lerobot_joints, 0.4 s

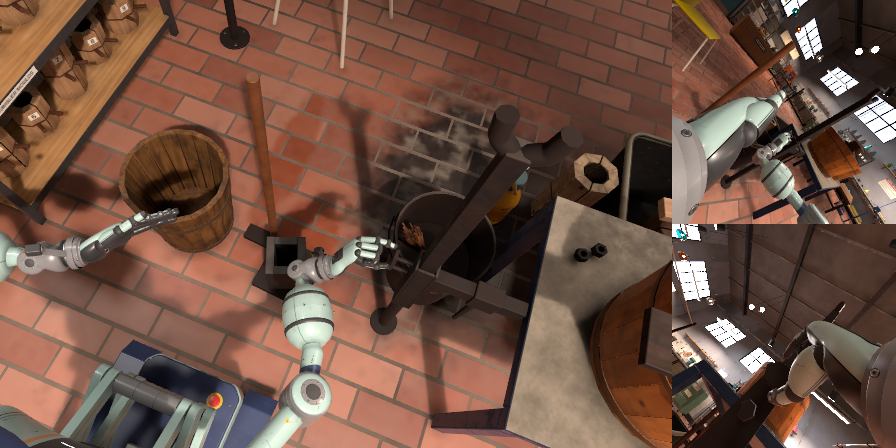R joints 62 24 -76 54 -51 -98 79, 717 -401 637, 26 -96 -8, 35 2 94, 39, tips 14 9 125, 15 83 126, 6 44 74, -10 40 66. L joints 98 64 -102 130 144 9 37, 469 47 801, -10 -100 0, -99 10 3, 28, tips 55 -104 75, 26 -140 101, 5 -154 102, -18 -145 97. Torso joints 13. Camera 291 -354 1719, 39 8 -92, 36 -93 7
{"right_j1.pos": 61.6, "right_j2.pos": 24.1, "right_j3.pos": -76.3, "right_j4.pos": 53.8, "right_j5.pos": -51.5, "right_j6.pos": -97.8, "right_j7.pos": 79.1, "right_grip.pos": 41, "right_thumb_x.pos": 14.4, "right_thumb_y.pos": 9.2, "right_thumb_z.pos": 124.8, "right_index_x.pos": 14.9, "right_index_y.pos": 83.5, "right_index_z.pos": 125.8, "right_middle_x.pos": 6.2, "right_middle_y.pos": 43.7, "right_middle_z.pos": 74.0, "right_ring_x.pos": -10.1, "right_ring_y.pos": 40.2, "right_ring_z.pos": 65.6, "left_j1.pos": 98.5, "left_j2.pos": 63.9, "left_j3.pos": -101.8, "left_j4.pos": 130.2, "left_j5.pos": 144.3, "left_j6.pos": 9.0, "left_j7.pos": 36.9, "left_grip.pos": 29, "left_thumb_x.pos": 55.3, "left_thumb_y.pos": -103.7, "left_thumb_z.pos": 74.7, "left_index_x.pos": 26.0, "left_index_y.pos": -140.1, "left_index_z.pos": 101.2, "left_middle_x.pos": 4.8, "left_middle_y.pos": -153.8, "left_middle_z.pos": 102.0, "left_ring_x.pos": -18.0, "left_ring_y.pos": -144.7, "left_ring_z.pos": 97.4, "t1.pos": 13.2}

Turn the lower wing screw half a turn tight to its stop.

{"right_j1.pos": 61.5, "right_j2.pos": 27.7, "right_j3.pos": -77.2, "right_j4.pos": 61.9, "right_j5.pos": -47.1, "right_j6.pos": -93.4, "right_j7.pos": 61.3, "right_grip.pos": 41, "right_thumb_x.pos": 14.4, "right_thumb_y.pos": 9.4, "right_thumb_z.pos": 124.9, "right_index_x.pos": 14.9, "right_index_y.pos": 83.4, "right_index_z.pos": 125.8, "right_middle_x.pos": 6.2, "right_middle_y.pos": 43.7, "right_middle_z.pos": 74.2, "right_ring_x.pos": -10.1, "right_ring_y.pos": 40.1, "right_ring_z.pos": 65.6, "left_j1.pos": 98.4, "left_j2.pos": 63.9, "left_j3.pos": -101.8, "left_j4.pos": 130.2, "left_j5.pos": 144.2, "left_j6.pos": 9.0, "left_j7.pos": 36.9, "left_grip.pos": 30, "left_thumb_x.pos": 55.3, "left_thumb_y.pos": -103.7, "left_thumb_z.pos": 74.6, "left_index_x.pos": 26.8, "left_index_y.pos": -142.6, "left_index_z.pos": 97.9, "left_middle_x.pos": 4.8, "left_middle_y.pos": -153.9, "left_middle_z.pos": 102.1, "left_ring_x.pos": -18.0, "left_ring_y.pos": -144.8, "left_ring_z.pos": 97.4, "t1.pos": 13.8}
